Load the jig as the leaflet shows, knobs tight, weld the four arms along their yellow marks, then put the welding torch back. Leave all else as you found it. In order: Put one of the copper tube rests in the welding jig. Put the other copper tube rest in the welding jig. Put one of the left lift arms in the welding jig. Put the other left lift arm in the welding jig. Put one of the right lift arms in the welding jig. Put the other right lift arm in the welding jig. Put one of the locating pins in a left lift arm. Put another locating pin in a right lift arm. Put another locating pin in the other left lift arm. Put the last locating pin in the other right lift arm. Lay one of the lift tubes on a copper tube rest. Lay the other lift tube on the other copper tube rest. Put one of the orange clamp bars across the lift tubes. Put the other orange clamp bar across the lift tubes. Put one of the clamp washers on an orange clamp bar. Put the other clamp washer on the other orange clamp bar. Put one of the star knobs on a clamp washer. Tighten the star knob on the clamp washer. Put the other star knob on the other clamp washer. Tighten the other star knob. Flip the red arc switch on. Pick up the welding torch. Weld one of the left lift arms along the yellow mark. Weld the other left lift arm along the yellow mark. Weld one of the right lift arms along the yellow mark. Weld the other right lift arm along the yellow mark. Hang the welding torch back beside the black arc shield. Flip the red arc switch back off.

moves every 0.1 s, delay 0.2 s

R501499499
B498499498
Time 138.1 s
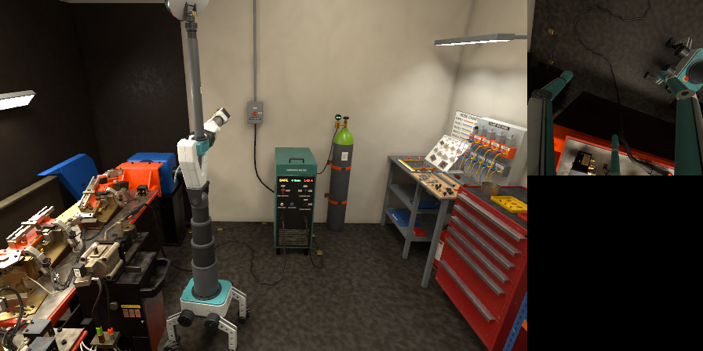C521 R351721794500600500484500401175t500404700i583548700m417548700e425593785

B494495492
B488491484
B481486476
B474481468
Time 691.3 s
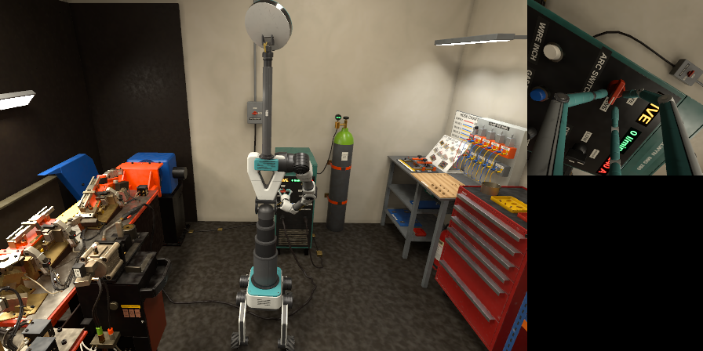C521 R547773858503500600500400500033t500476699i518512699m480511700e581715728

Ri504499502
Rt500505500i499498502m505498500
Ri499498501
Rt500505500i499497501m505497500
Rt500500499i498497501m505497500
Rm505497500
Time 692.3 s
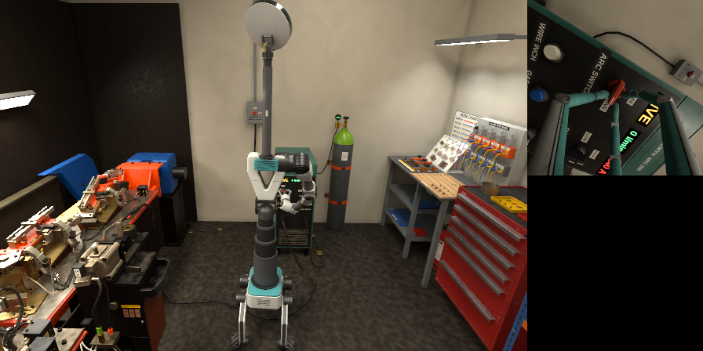C521 R547773858502500600500400500022t500479699i516511698m490506700e581715728

Ri498498501m505497500
Ri498498501m505497500
hold
Ri498498501m503497499
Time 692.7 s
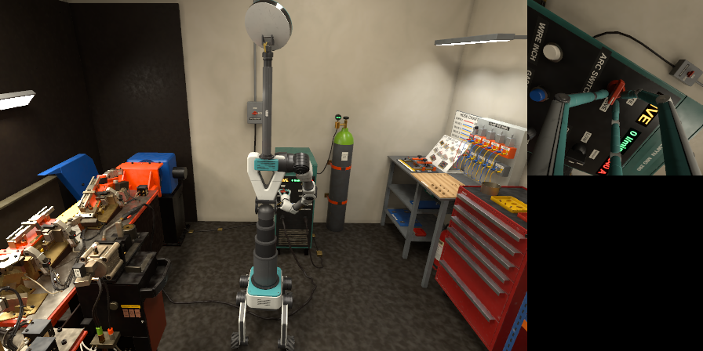C521 R547773858502500600500400500018t500478699i515510698m495504700e581715728

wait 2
Rt500505499i495497499m509493496
Rt500516495i483490493m522486488
Rt500525491i471483487m533480481
Rt500523491i474485487m531479480
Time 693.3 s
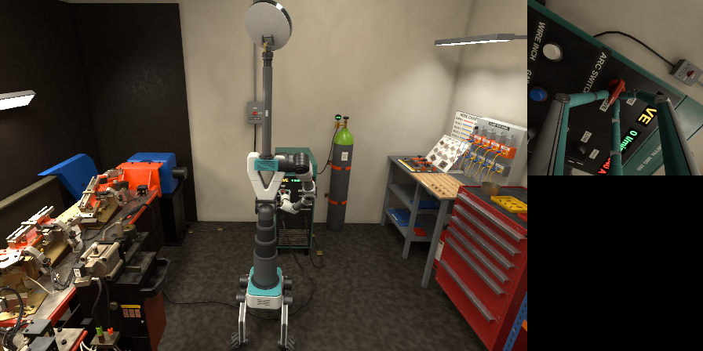C521 R548773859503500600500400500007t500483698i509505696m500503699e581715728

Rt500523491i474486487m531479481
hold
hold
hold
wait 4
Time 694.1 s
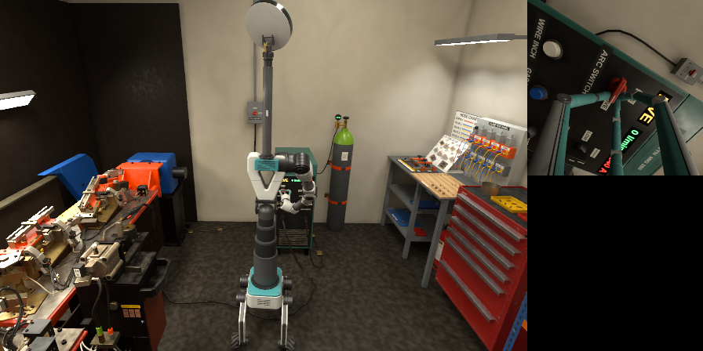C521 R548773859504500600500400500005t500484697i508503696m501503698e581715728

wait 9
R496496503500500484500
R496494505499500469500
R495492505499500457500
R494491505498500452500m532480481
R493492505498500451500
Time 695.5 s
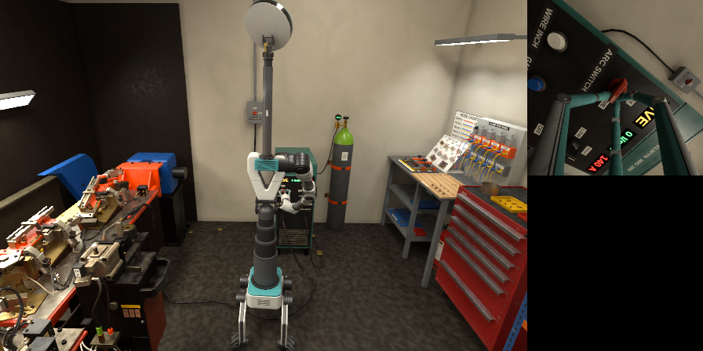C521 R548772859504500600476403501004t500484697i506503696m500502698e581715728

R493493505498500450500
R492494505498500450500
R492495505498500450500
R492497505498500450500
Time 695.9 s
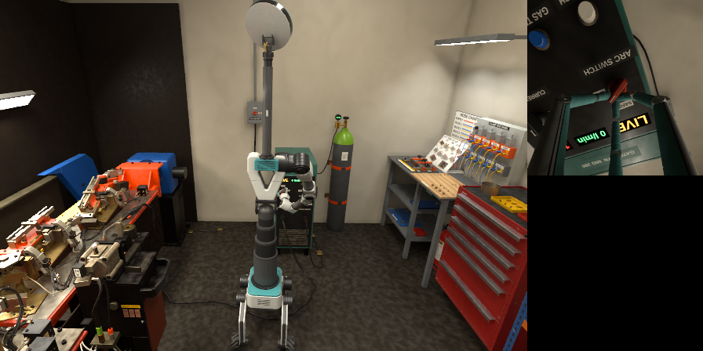C521 R546770859504500600430429502004t500484697i507503696m500502698e581715728

R492498505498500450500
R492499505498500449500e493496508
R492500505498500452500e493497508
R495500505499501465500
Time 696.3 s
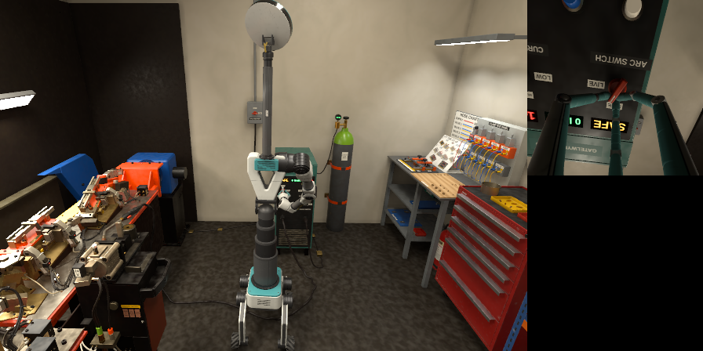C521 R543770859503499600403475503004t500484697i507503696m500502698e580715729

R497500505499501480500
hold
hold
Rt500523492
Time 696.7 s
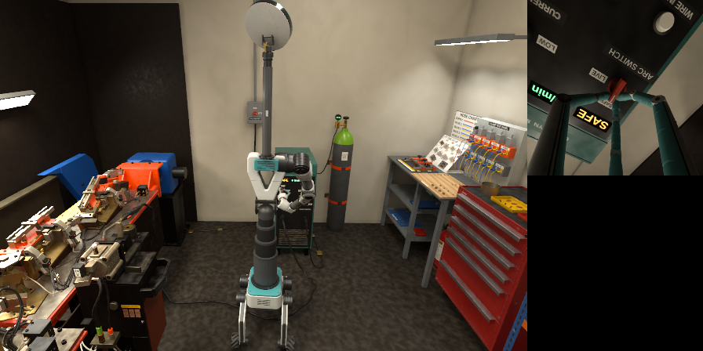C521 R542770859503499600400505503004t500484697i507503696m500502698e579715730

hold
Rt500512496i487493495m517490492
Rt500500499i500500501m501500500
Rt500499500i501500500m499501500
Rt500499500i502501500m499501500
Rt500499500m499501500
Rt500498500i504502502m499501500
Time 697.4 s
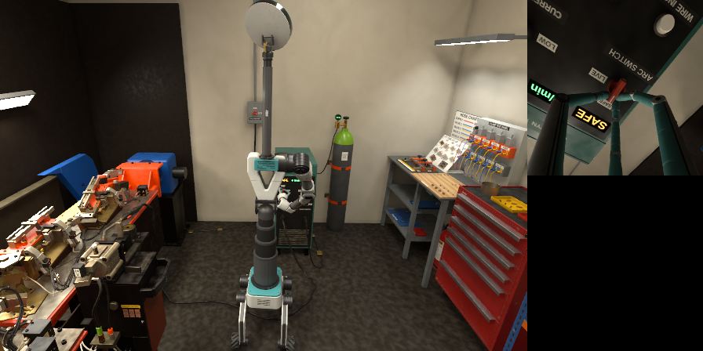C521 R541770859503500600400506503007t500481697i507503694m497503698e579715730

Rt500489501i513508504m489507501
Rt500485502i518511506m480511501
Rt500488502i522513507m481510501
Rt500498501i525514508m491504500
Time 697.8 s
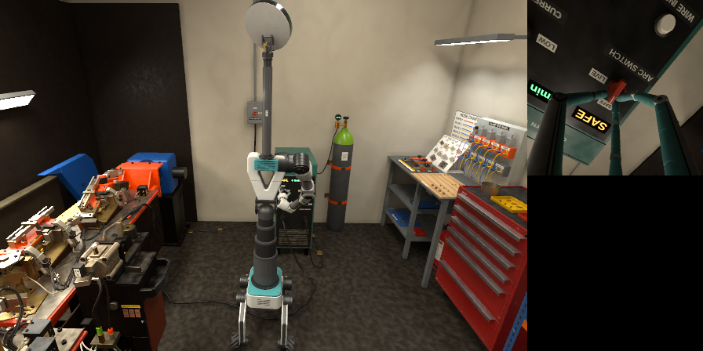C521 R542770860504500600400506504024t500470698i508505693m486510699e579715730

Rt500504500i527515508
Rt500506500i527515508m501499500
Rt500505500i528516508
Ri528516508
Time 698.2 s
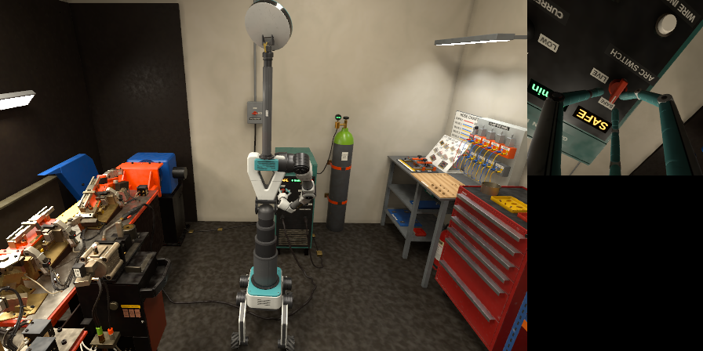C521 R542770859503500600400506503037t500471699i515509695m477514699e579715729

Ri528516508
Ri528516507
R499499503i528515507
R499499487
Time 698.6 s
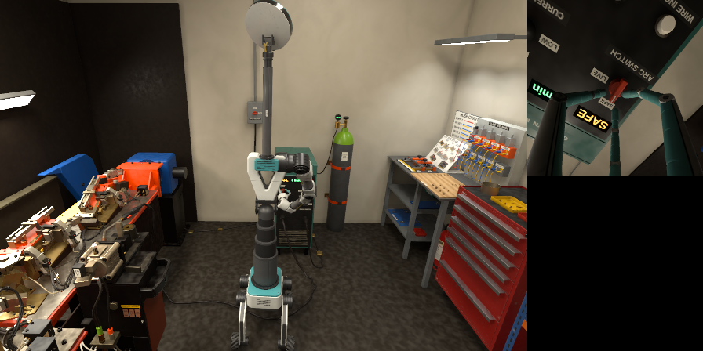C521 R542770859503500600400506503037t500473699i519511697m477514699e580714729

R498499468501500502500
R498499451i506504501
R498498438501500503500i483491497
R499497435501500503500i480489496
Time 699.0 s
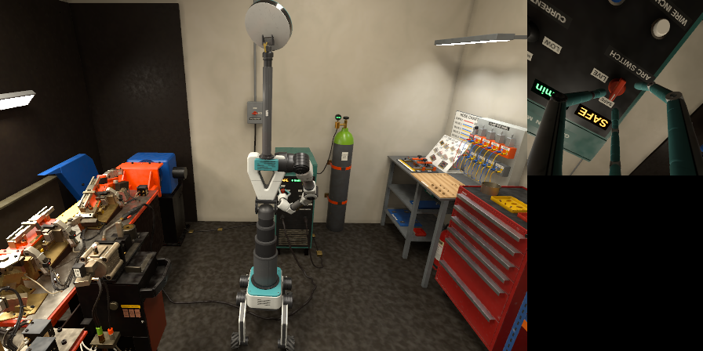C521 R541770852503501600400504503056t500473699i544525704m477514699e585716725

R499498439501500504500i486492497e529505469
R499498455
hold
hold
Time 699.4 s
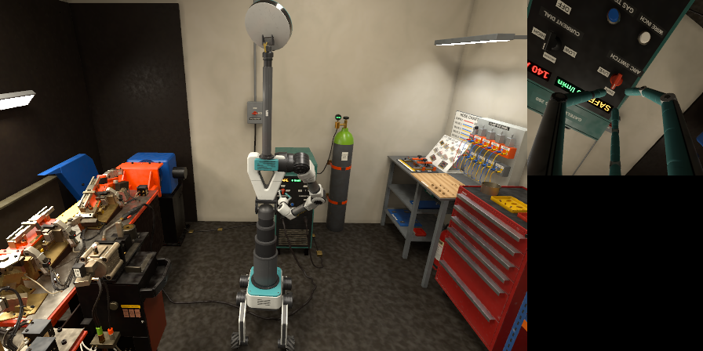C521 R541770833503501600400501503041t500473699i524514700m477513699e595718714

hold
hold
hold
hold
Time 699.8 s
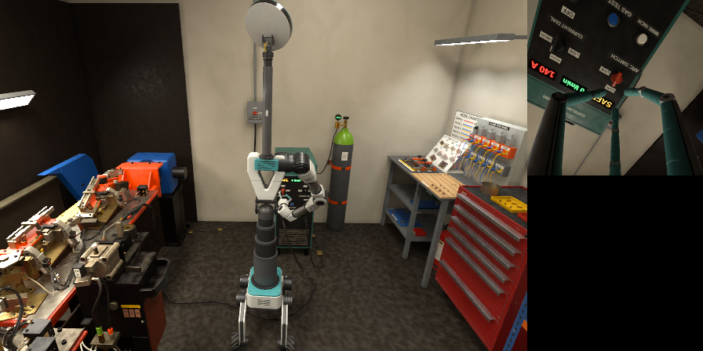C521 R541770831503500600400500503040t500473699i523513700m477513699e596718713

hold
hold
hold
hold
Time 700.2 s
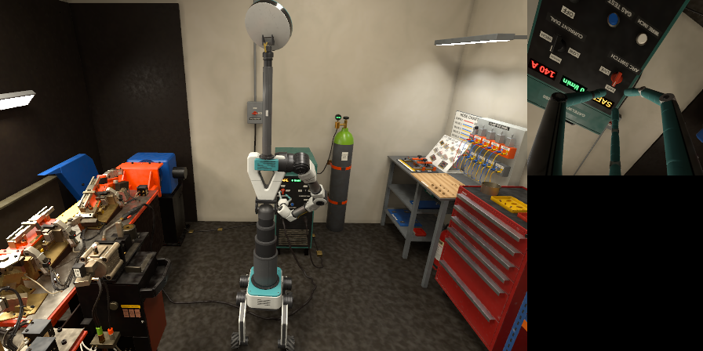C521 R541770831503500600400500503040t500473699i523513700m477513699e596718713

hold
hold
